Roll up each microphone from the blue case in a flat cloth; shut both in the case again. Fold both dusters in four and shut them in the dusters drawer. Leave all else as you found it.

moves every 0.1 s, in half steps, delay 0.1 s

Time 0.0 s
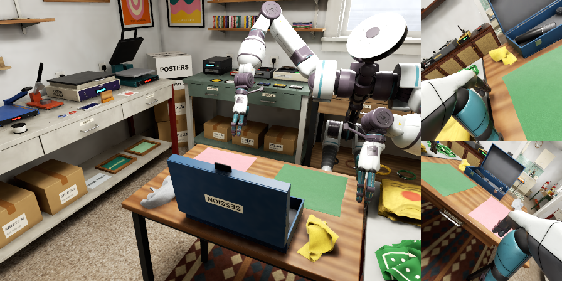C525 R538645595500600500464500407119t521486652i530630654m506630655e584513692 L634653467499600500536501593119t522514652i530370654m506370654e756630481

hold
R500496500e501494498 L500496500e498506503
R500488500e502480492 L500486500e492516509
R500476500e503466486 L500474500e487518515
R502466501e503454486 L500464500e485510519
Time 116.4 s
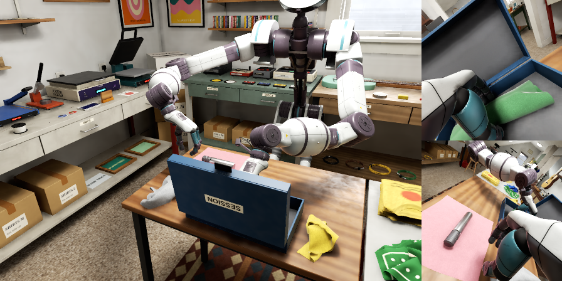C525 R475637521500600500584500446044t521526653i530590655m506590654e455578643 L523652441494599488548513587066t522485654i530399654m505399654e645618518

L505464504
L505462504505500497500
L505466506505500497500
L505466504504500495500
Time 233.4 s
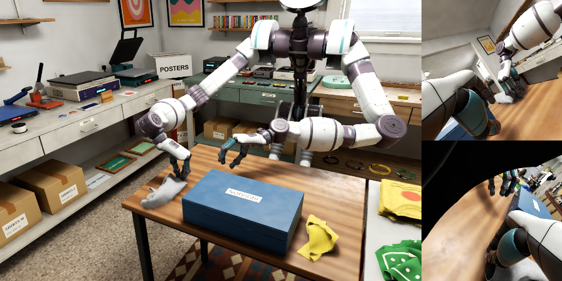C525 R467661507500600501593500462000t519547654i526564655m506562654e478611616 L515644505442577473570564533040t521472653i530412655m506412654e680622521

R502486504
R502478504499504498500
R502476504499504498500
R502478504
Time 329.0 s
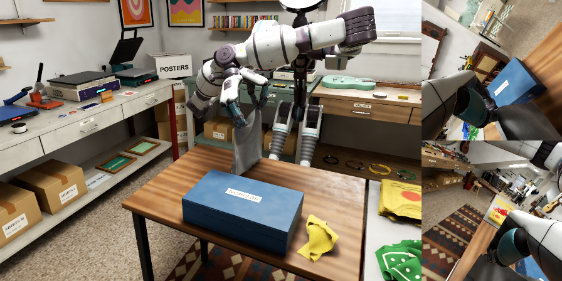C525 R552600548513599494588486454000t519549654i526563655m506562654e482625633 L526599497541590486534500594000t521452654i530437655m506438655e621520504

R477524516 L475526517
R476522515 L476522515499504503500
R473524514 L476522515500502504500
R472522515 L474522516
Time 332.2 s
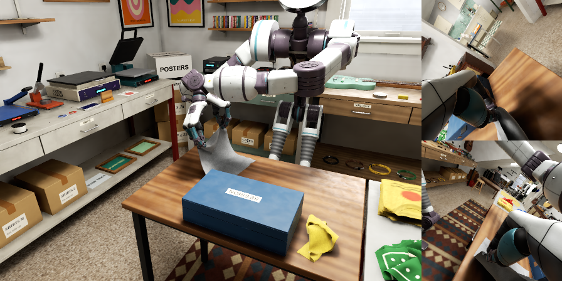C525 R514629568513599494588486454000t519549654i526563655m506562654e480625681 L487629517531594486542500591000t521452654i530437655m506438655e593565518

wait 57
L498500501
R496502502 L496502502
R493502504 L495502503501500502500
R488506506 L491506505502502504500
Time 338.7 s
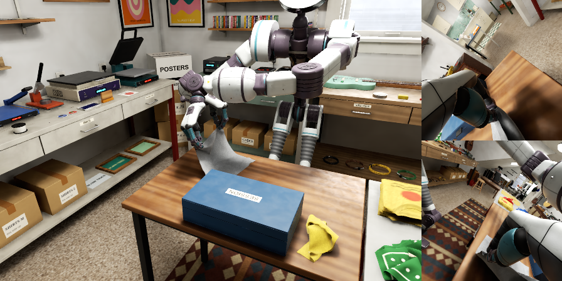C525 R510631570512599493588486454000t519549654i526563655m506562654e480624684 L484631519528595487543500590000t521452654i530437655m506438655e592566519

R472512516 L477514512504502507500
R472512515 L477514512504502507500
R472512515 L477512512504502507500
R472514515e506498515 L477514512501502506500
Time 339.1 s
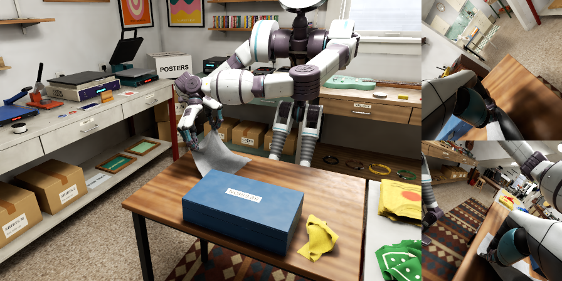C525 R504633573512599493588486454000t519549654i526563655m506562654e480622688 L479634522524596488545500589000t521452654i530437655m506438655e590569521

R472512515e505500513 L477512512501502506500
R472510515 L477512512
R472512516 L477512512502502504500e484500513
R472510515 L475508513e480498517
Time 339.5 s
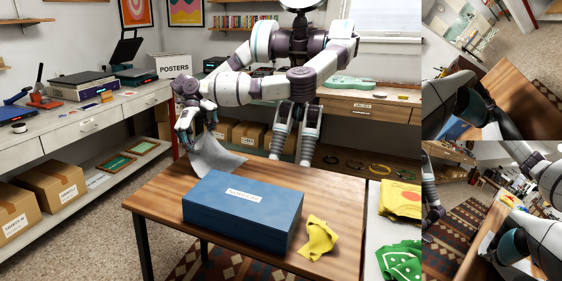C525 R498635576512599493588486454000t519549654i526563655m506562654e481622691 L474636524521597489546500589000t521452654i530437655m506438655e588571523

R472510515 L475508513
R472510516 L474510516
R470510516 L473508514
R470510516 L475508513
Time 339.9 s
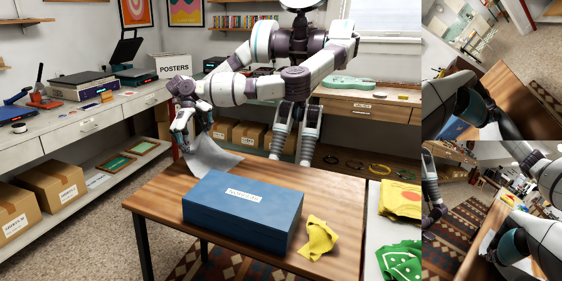C525 R493637579512599493588486454000t519549654i526563655m506562654e481620694 L469638527520597489546500589000t521452654i530437655m506438655e583571527

R470510516 L475508513
R472510515 L475508513
R472510515 L475508513
R475508513 L478508514
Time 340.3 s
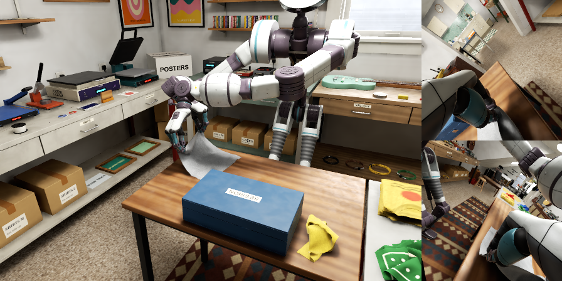C525 R487640582512599493588486454000t519549654i526563655m506562654e481619697 L464640529520597490546500589000t521452654i530437655m506438655e579572532

R477506512 L480506510
R484506508 L484504508e490518519
R489504506 L490502503e494522514
hold
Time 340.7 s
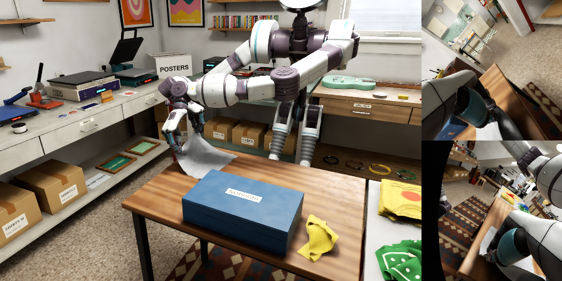C525 R483641585512599493588486454000t519549654i526563655m506562654e481618699 L460641531520597489546500589000t521452654i530437655m506438655e575574537

R498500501
hold
hold
hold
hold
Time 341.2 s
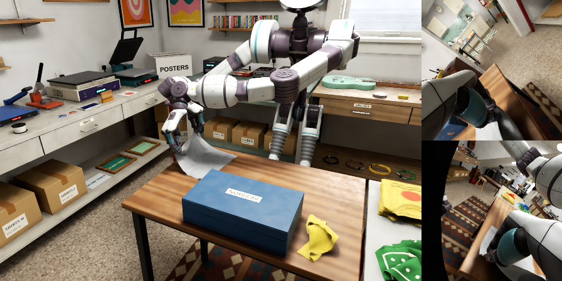C525 R482641585512599493588486454000t519549654i526563655m506562654e481618699 L460641531520597489546500589000t521452654i530437655m506438655e575576537

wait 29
R502498499
R505496497 L504496498
R512494492503500501500 L506492495
R517492489504500500500 L507488492
R519490485507502501500 L510486488
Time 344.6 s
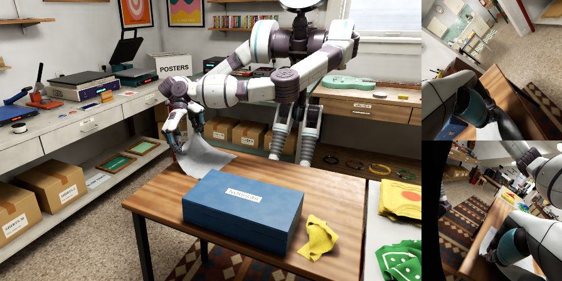C525 R483640584512599494588487454000t519549654i526563655m506562654e481618698 L460640531520597489546501589000t521452654i530437655m506438655e576576537

R521490485506502499500 L511484487502498499500
R525488483506502499500 L513486486
R525488483506502499500 L514488488
R524490481507502501500 L514490488500502500500
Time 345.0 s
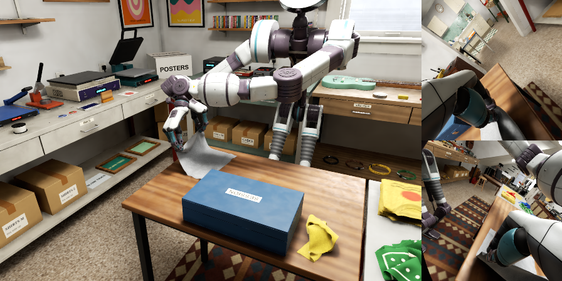C525 R487638581512599498588489453000t519549654i526563655m506562654e479617695 L463637529520597490546500589000t521452654i530437655m506438655e578575534

R524492481507502501500 L515492485
R525494483506502499500 L517496485500502500500
R525494483504502500500 L519498484501504502500
R525496483505504502500 L519500484
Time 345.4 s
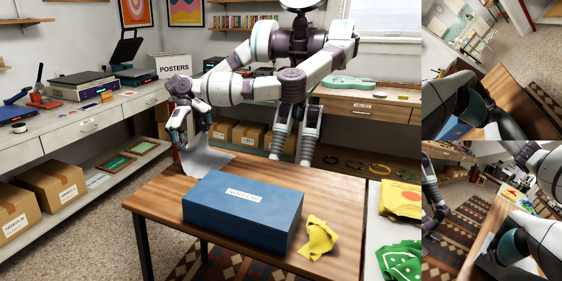C525 R492637578511599503587492451000t519549654i526563655m506562654e477617690 L466636526520597490547500588000t521452654i530437655m506438655e581574530

R526498480505504502500 L519500485501504502500
R526500480505504502500 L519502485
R526500480504504503500 L519502485502504499500
R526500480504504503500 L518504486e522498482
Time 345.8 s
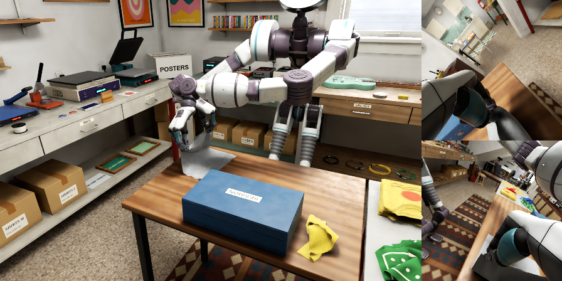C525 R497636574510599507586495449000t519549654i526563655m506562654e476618685 L469636523518598489549500587000t521452654i530437655m506438655e586575526

R525500483504504503500 L518504486501504502500e523496479
R525500483 L518508486
R525500483504502503500 L518508486501504502500
R524502481505504502500 L518510486
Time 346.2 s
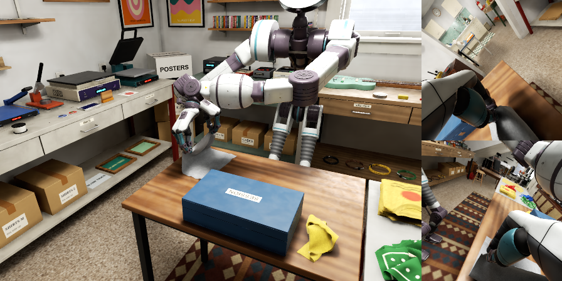C525 R502636571508599509585498447000t519549654i526563655m506562654e476620681 L473637520517598489551500586000t521452654i530437655m506438655e590575522

R524504481505504502500 L518510486503504501500
R524510481504504503500 L519512488
R525510483504504503500 L518512486501502502500
R523512484504504503500 L517512489501504502500
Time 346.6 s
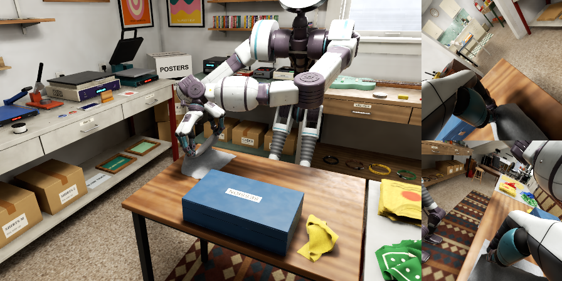C525 R507637567507599512583501445000t519549654i526563655m506562654e477621676 L477639517517598490553499585000t521452654i530437655m506438655e595576519

R523512484504502503500 L518512486501504502500
R522514482504502503500e510518475 L518512486
R522514482504504503500 L516512487501502502500
R523516484505504502500 L516514487501504502500e520502487
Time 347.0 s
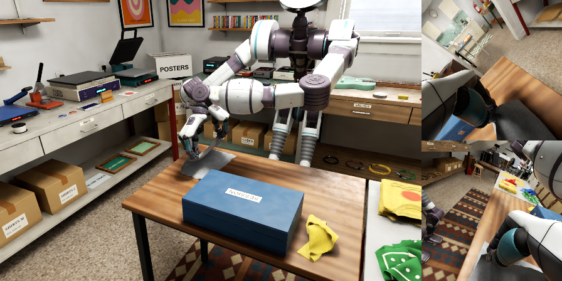C525 R512640564505599515582504443000t519549654i526563655m506562654e478624671 L480641515516598490555500584000t521452654i530437655m506438655e599578516

R523514484504502503500 L514514488
R521516485504502503500 L515516490
R519520485504502503500 L514520493500502500500
R518520486504502503500 L512518492
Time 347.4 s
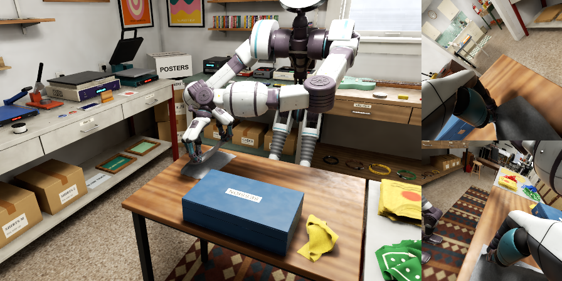C525 R516643561504598518581508442000t519549654i526563655m506562654e480626667 L483644513515598490556500583000t521452654i530437655m506439655e603579514

R518520486502502504500 L512518492500502500500
R516522487502500504500 L513520491502502499500
R517524489502500504500 L513520491
R517524489 L512520489500502500500
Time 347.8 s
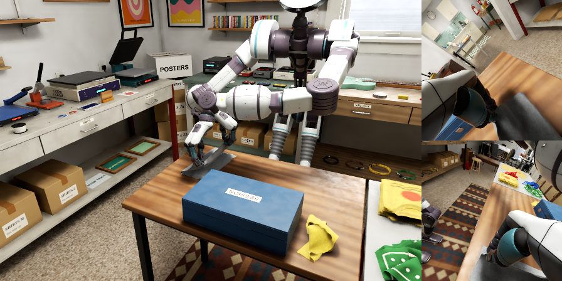C525 R520647558502598520580511441000t519549654i526563655m506562654e482628664 L485648511515598490557500582000t521452654i530437655m506438655e606581513

R515524490502500504500 L511518490
R512522489 L510516493501502502500
R511518490 L508514494501502502500
R510514493501500502500 L506512495
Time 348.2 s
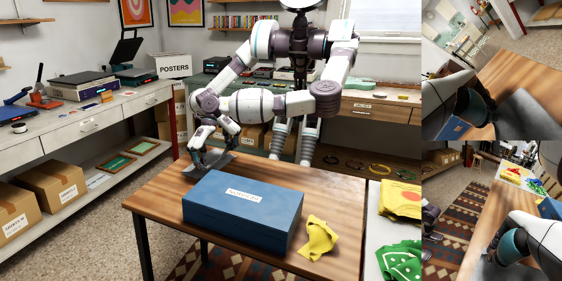C525 R522652556500598522580513442000t519549654i526563655m506562654e483630661 L488651509514598490558500581000t521452654i530437655m506438655e609583512

R507508496 L505508497
hold
R500502500
hold
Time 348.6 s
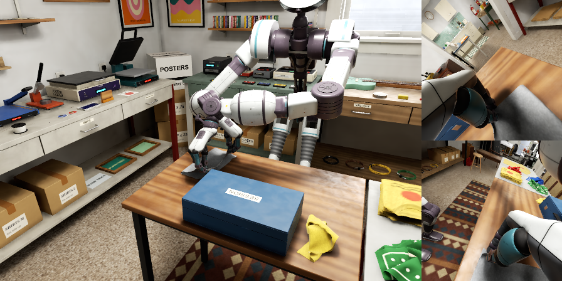C525 R524654555499597522580514442000t519549654i526563655m506562654e484631660 L489653508514599490559500581000t521452654i530437655m506438655e610584512

hold
hold
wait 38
R500502500501500502500 L497502499501500497500e496492500
R499506498502500504500 L497506499504500495500
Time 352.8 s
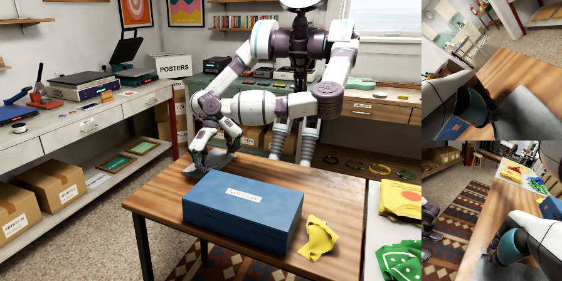C525 R524654555499598522580514442000t519549654i526563655m506562654e484631660 L489653509514599490559500581000t521452654i530437655m506438655e610584512

R499510498501500506500 L496510497506500495500
R499514498501500506500 L496514497508500494500
R501514497502500508500 L496512497510502493500
R499514498504500507500 L496512497510502493500
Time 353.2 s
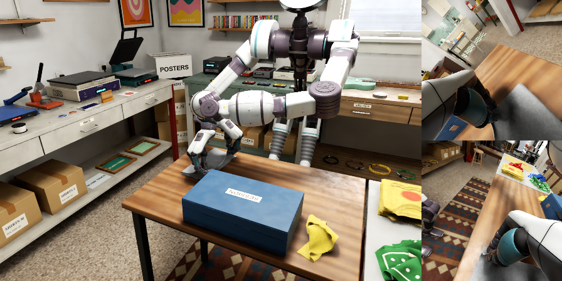C525 R523656555495597523580518442000t519549654i526563655m506562654e484631660 L488655508518598495559494581000t521452654i530437655m506438655e608584513

R499512498504500507500 L497514499510500493500
R499512498501500506500 L496514500508500494500
R499512498501500506500 L496510497509500495500
R500508500 L496506497505500497500
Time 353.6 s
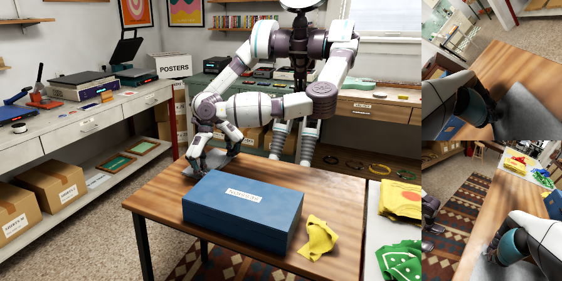C525 R523659555491596525579522442000t519549654i526563655m506562654e484631658 L488658508523597501559485580000t521452654i530437655m506438655e606585515

R500504500502500504500 L499504498504500498500
R502502499
hold
hold
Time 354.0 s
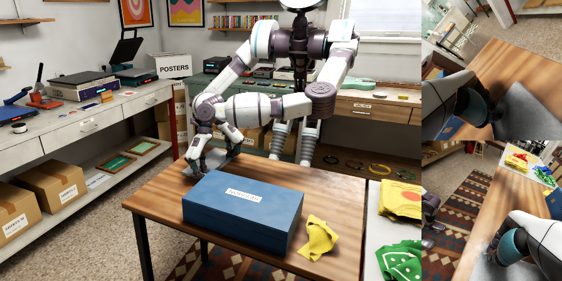C525 R523659554489596526578524442000t519550654i526563655m506562654e484631657 L487659508524597503559483579000t521452654i530437655m506438655e605585516

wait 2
Rt505524491i503484494m500496498 L499500498t503477491i499515494m500505497
R502500499t504509496i503496498m500505500 L498500496t502491496i500500499m500495499
R504500498t503491499i503512501m500515501 L498500496t501507499i500487500m500485500
R505498497t502486499i502519501m500515500 L498500496t501513500i501483500m500482501
Rt502485500i502520500m500513501 L497498495t501516501i500483499m500485501
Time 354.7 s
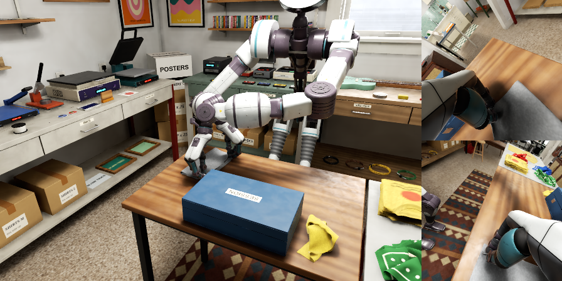C525 R524659554489596526578524442000t520547653i529565655m506569654e484631657 L487659508524597503559483579000t521452653i530433655m506432654e605585516

R504498498t500491500i501511498 Lt500508500i500492499m500493500
R504500498t500497500i500502499m500503500 L498498496i500498500m500498500
R505500497 L498500496
R505500497t500501500 L497500495
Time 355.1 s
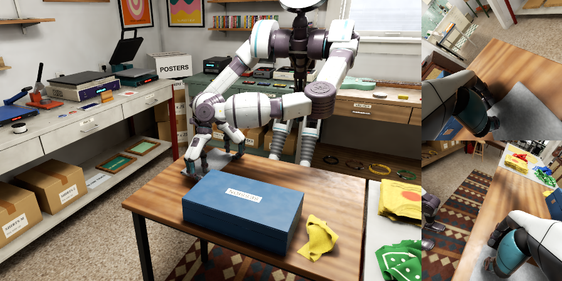C525 R524659554489596526578524443028t522534653i530582654m506581655e485631656 L487658507524597503559483579027t522465653i530418654m506418655e605585516

hold
R502498499 L499498498
hold
hold
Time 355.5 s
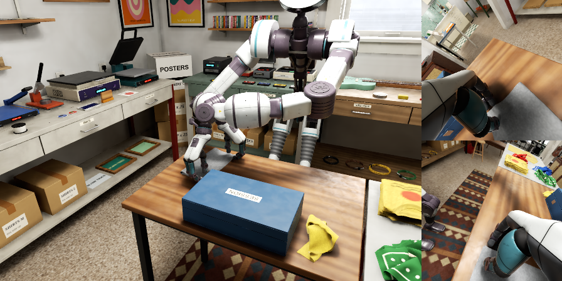C525 R525659554489596526578525443026t522535653i530581655m506581654e485632656 L486658506524597503559483579027t522465653i530419655m506418655e604585516

L500502500
hold
hold
R502500499 L499498498
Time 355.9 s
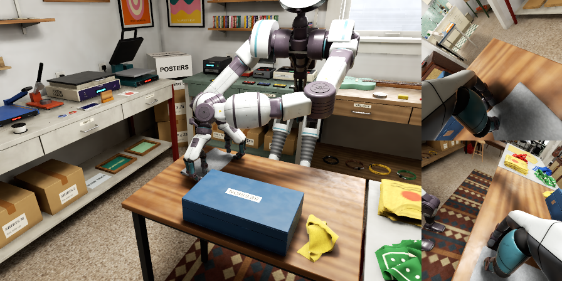C525 R525659554489596526578524442026t522535653i530581655m506581654e485632656 L486658506524597503559483579027t522465653i530419655m506418655e604585516

R505496497 L495494496
R511492494 L494488492
R513488491497500499500 L492484488
R515482490 L492478488e490480498
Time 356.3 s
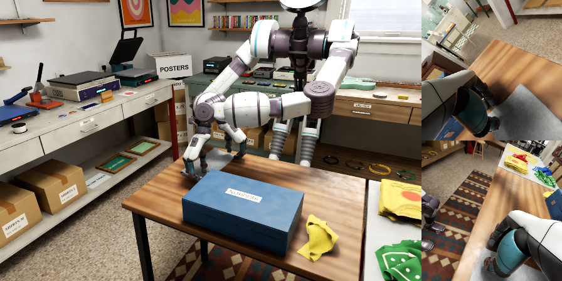C525 R526658553489596526578525442026t522535653i530581655m506581654e485632655 L486657506524597503559483579027t522465653i530419655m506418655e604584516

R514476493495500498500 L493474490502498499500
R511472494495500498500 L495470494
R508472498494498497500e501504497 L498470496
R505468497494498497500e501502497 L497466499
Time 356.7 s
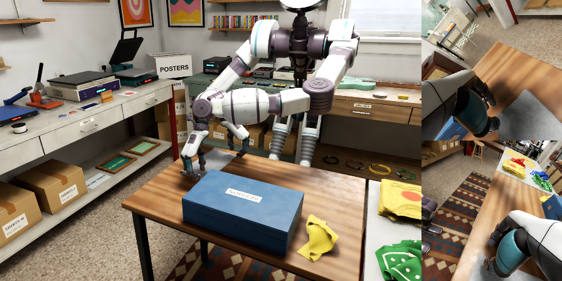C525 R529654551490597523578522442026t522535653i530581655m506581654e486632653 L484652504524597504558482579027t522465653i530419655m506418655e602581516

R506468499494500497500 L499466498
R505468497492500497500 L498466501
R506470499492500497500 L500470500
R504472500495498498500 L500472500
